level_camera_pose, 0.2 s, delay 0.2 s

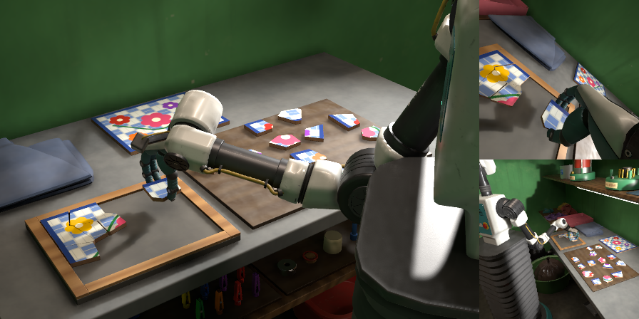R -155 686 1105, -3 100 6, -59 -6 80, 50, tips 15 14 125, 23 80 125, 6 79 125, -10 43 56, -22 42 51. Base. Camera 1599, 0 49 87, 100 1 0
R461671526497600506441494580050t500500500i500500500m500500500r500500500l500500500 B500500500

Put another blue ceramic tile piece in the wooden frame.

R441673525494600508438490578035t501509499i499495500m500496499r500499500
